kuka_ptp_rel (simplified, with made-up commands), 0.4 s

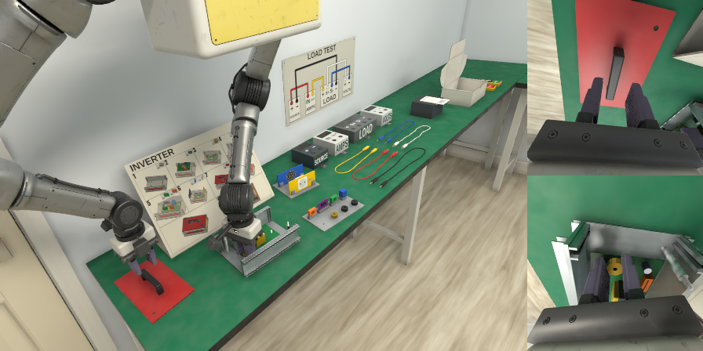R joints 28 -8 -139 74 27 -59 -156, 34 51 41, 0 0 -100, 97 26 0, 20. L joints 24 50 -103 99 19 -47 -91, 164 285 81, -1 0 -100, 7 -100 0, 34. Torso joints 682. Base. Camera -550 444 694, 66 -55 -52, -68 -72 -10

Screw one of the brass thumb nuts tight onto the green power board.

R: PTP_REL {A1 -6.15, A2 5.64, A3 12.09, A4 -0.15, A5 -6.24, A6 -3.92, A7 26.75}
R: GRIP(14.0)
